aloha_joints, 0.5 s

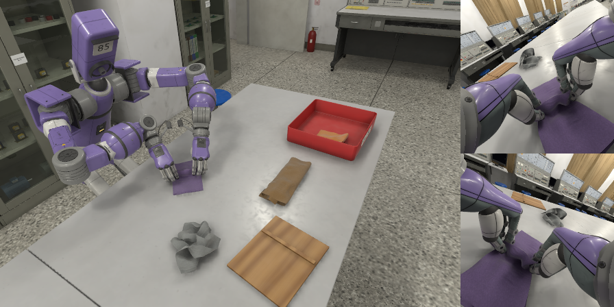R joints 117 31 -88 120 39 -105 121, 540 -68 818, 20 11 -97, 81 -57 10, 1, tips 15 35 125, 22 50 125, 4 52 125, -13 47 122. L joints 131 33 -103 91 99 -35 9, 594 -9 819, -8 -22 -97, -67 73 -11, 1, tips 15 -35 125, 21 -49 125, 5 -51 126, -13 -47 122. Torso joints 263. Base. Camera 1199 -679 1543, -44 68 -59, 85 52 -4
[2.286, 0.581, -1.804, 1.583, 1.734, -0.606, 0.162, 0.01, 0.015, -0.035, 0.125, 0.021, -0.049, 0.125, 0.005, -0.051, 0.126, -0.013, -0.047, 0.122, 2.049, 0.545, -1.528, 2.100, 0.688, -1.841, 2.106, 0.01, 0.015, 0.035, 0.125, 0.022, 0.050, 0.125, 0.004, 0.052, 0.125, -0.013, 0.047, 0.122, 0.263, 0.000, 0.000, 0.000]

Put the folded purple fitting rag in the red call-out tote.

[2.313, 0.584, -1.777, 1.580, 1.767, -0.663, 0.158, 0.00, 0.018, -0.065, 0.113, 0.019, -0.034, 0.118, 0.005, -0.043, 0.121, -0.013, -0.047, 0.122, 2.075, 0.545, -1.486, 2.104, 0.734, -1.869, 2.082, 0.00, 0.018, 0.065, 0.112, 0.019, 0.034, 0.118, 0.005, 0.044, 0.121, -0.013, 0.048, 0.122, 0.263, 0.000, 0.000, 0.000]
